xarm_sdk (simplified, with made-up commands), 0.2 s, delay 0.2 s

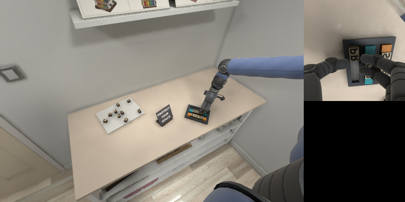R 666 -627 41, 3 12 -99, -66 75 7, 24, tips 0 -24 159, 15 23 160, -15 22 160. Camera 133 -37 809, 67 -23 -70, -32 -95 0
arm.set_servo_cartesian([666.2, -627.5, 40.9, 176.2, 5.8, -139.1])
arm.set_gripper_position(135)
arm.move_thumb(0.0, -24.5, 158.8)
arm.move_index(15.2, 22.7, 159.9)
arm.move_middle(-15.2, 21.8, 160.0)

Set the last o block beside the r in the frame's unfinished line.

arm.set_servo_cartesian([675.2, -593.7, 89.4, 176.2, 6.0, -142.2])
arm.set_gripper_position(136)
arm.move_thumb(0.0, -24.4, 158.8)
arm.move_index(15.2, 22.9, 159.8)
arm.move_middle(-15.2, 22.2, 160.2)
